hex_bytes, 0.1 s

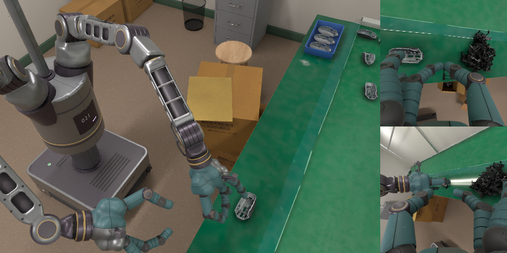R -98 967 437, 88 40 25, -5 62 -79, 59, tips 0 -45 232, 37 164 206, 0 42 235, -37 164 206. L 101 1124 525, 34 84 -43, -50 -23 -84, 0, tips 0 15 232, 37 -124 232, 0 -11 234, -37 -137 228. Camera 1254, -1 76 65, 100 2 0

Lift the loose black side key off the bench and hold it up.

80480382C800800800B558008008008008008008008008008008008007F285A7AC7887C574DFF5800800800800800800800800800800800800
